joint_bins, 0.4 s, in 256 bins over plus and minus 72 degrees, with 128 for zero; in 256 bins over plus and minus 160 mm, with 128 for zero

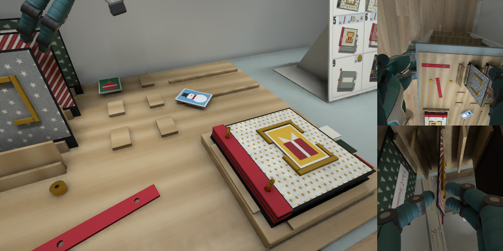R joints 81 24 -55 53 107 -68 -138, 571 77 155, -6 70 -71, -99 7 15, 14, tips 0 -16 145, 12 15 146, -12 15 147. L joints 107 106 -68 125 -59 102 47, 289 343 354, 1 0 -100, 100 0 1, 126, tips 0 75 145, 12 -74 147, -12 -74 147. Torso joints 483. Base. Head -22 42. Camera 185 -31 245, 69 -28 -67, -37 -93 0

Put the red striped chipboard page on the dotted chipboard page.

128 128 128 128 128 128 128 2 128 134 127 128 123 128 128 122 129 128 128 128 128 128 128 128 255 128 128 128 128 128 128 128 128 128 128 128 128 128 128 128
